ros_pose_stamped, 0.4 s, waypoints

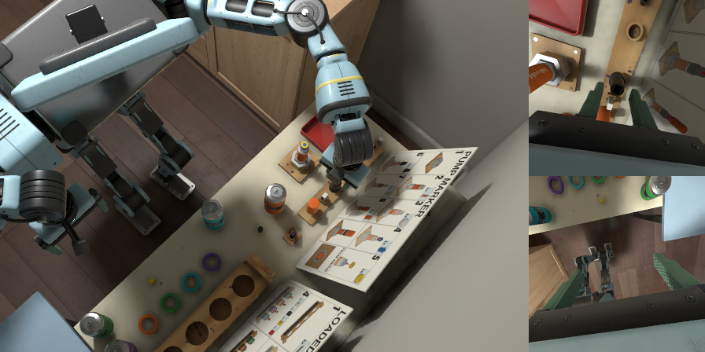R 333 -276 281, 0 0 -100, 0 -100 0, 110. L 629 241 69, 1 0 -100, 100 4 1, 41. Base. Camera 765 -255 1328, -21 28 -94, 74 67 3
right_pose: {position: {x: 0.3326, y: -0.2757, z: 0.2809}, orientation: {x: -1.000, y: 0.000, z: 0.000, w: 0.000}}
right_gripper: {position: 0.1100}
left_pose: {position: {x: 0.6287, y: 0.2412, z: 0.0693}, orientation: {x: 0.691, y: 0.723, z: 0.002, w: 0.003}}
left_gripper: {position: 0.0409}
base: {forward: 0.0000, left: 0.0000, turn_left: 0.000}

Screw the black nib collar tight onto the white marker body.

right_pose: {position: {x: 0.3328, y: -0.2755, z: 0.2808}, orientation: {x: -1.000, y: 0.000, z: 0.000, w: 0.000}}
left_pose: {position: {x: 0.6293, y: 0.2421, z: 0.0274}, orientation: {x: 0.691, y: 0.723, z: 0.002, w: 0.003}}
